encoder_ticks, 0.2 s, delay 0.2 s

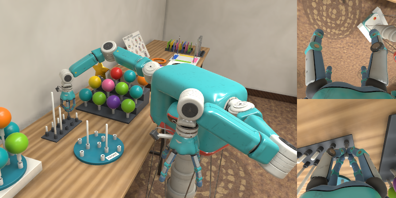R joints 61 97 -89 81 -71 61 21, 376 -638 816, 0 1 -100, -88 48 1, 6, tips 0 -10 124, 10 0 124, 0 10 124, -10 0 124. L joints 79 71 -42 100 -78 116 -39, 439 331 1083, 0 0 -100, 0 -100 0, 126, tips 0 73 123, 73 0 123, 0 -73 123, -73 0 123. Torso joints 389. Base. Camera 934 735 1602, -59 -68 -43, -78 62 7
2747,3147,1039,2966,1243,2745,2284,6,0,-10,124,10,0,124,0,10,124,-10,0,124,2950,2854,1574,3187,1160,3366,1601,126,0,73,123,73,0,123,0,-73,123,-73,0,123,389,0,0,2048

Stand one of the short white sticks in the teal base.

2790,3180,1067,3115,1180,2782,2432,0,0,0,119,-5,0,116,0,-5,116,2,0,117,2950,2854,1574,3187,1160,3366,1601,126,0,73,123,73,0,123,0,-73,123,-73,0,123,389,0,0,2048
